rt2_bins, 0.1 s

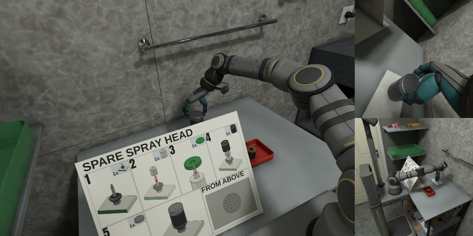R 625 34 127, -1 -1 -100, 34 94 -1, 46, tips 13 11 104, 19 69 105, 3 70 105. Base. Camera 4 336 575, 79 -28 -55, -40 -91 -10

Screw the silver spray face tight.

0 127 128 128 127 127 91 157 127 126 129 128 129 128 128 128 128 128 128 128
